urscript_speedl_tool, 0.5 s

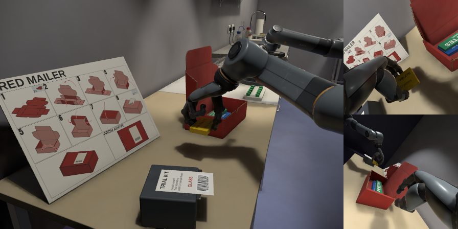R 297 246 1123, -46 83 -33, -68 -56 -48, 4, tips 17 32 123, 25 61 125, 6 44 75, -13 40 67. L 89 293 688, 0 100 -1, 88 0 -47, 46, tips 16 -16 123, 26 -79 125, 6 -79 124, -13 -41 58. Base. Camera 404, 0 36 93, 100 1 0

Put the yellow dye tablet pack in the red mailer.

speedl(in_tool([0.000, 0.000, 0.000, 0.00, 0.00, 0.00]), a=5) # right
rq_move(243) # right
set_thumb([0.000, 0.000, 0.000]) # right
set_index([0.000, 0.000, 0.000]) # right
set_middle([0.000, 0.000, 0.000]) # right
set_ring([0.000, 0.000, 0.000]) # right
speedl(in_tool([0.239, -0.009, -0.018, -0.01, -0.01, 0.15]), a=5) # left
rq_move(171) # left
set_thumb([0.003, 0.001, -0.002]) # left
set_index([0.000, 0.000, 0.000]) # left
set_middle([0.000, 0.000, 0.000]) # left
set_ring([0.000, -0.002, -0.003]) # left
set_base([0.000, 0.000, 0.000])
